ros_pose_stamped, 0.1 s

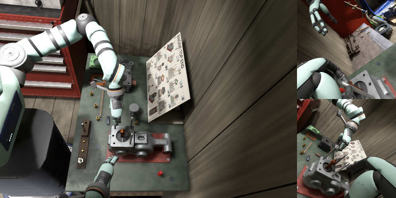R 475 -184 1081, 7 20 -98, 37 91 21, 81, tips 13 -10 103, 18 89 104, 3 90 105. L 488 35 1017, 1 -4 -100, -24 97 -4, 0, tips 15 -31 90, 16 -46 92, 6 -36 55. Base. Camera 512 -331 1797, 12 51 -85, 99 -2 13
right_pose: {position: {x: 0.4749, y: -0.1844, z: 1.0815}, orientation: {x: 0.189, y: 0.976, z: 0.104, w: 0.018}}
right_gripper: {position: 0.0806}
right_thumb: {thumb_x: 0.0127, thumb_y: -0.0104, thumb_z: 0.1033}
right_index: {index_x: 0.0178, index_y: 0.0890, index_z: 0.1043}
right_middle: {middle_x: 0.0034, middle_y: 0.0896, middle_z: 0.1053}
left_pose: {position: {x: 0.4878, y: 0.0346, z: 1.0173}, orientation: {x: -0.120, y: 0.992, z: -0.021, w: 0.001}}
left_gripper: {position: 0.0000}
left_thumb: {thumb_x: 0.0146, thumb_y: -0.0312, thumb_z: 0.0903}
left_index: {index_x: 0.0156, index_y: -0.0462, index_z: 0.0920}
left_middle: {middle_x: 0.0058, middle_y: -0.0365, middle_z: 0.0549}
base: {forward: 0.0000, left: 0.0000, turn_left: 0.000}

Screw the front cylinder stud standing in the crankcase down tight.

right_pose: {position: {x: 0.4745, y: -0.1842, z: 1.0816}, orientation: {x: 0.189, y: 0.976, z: 0.104, w: 0.018}}
right_thumb: {thumb_x: 0.0126, thumb_y: -0.0103, thumb_z: 0.1033}
left_pose: {position: {x: 0.4868, y: 0.0340, z: 1.0169}, orientation: {x: 0.006, y: 1.000, z: -0.021, w: 0.000}}
left_thumb: {thumb_x: 0.0178, thumb_y: -0.0496, thumb_z: 0.0779}
left_index: {index_x: 0.0196, index_y: -0.0289, index_z: 0.0785}
left_middle: {middle_x: 0.0058, middle_y: -0.0364, middle_z: 0.0535}
base: {forward: 0.0000, left: 0.0001, turn_left: 0.000}
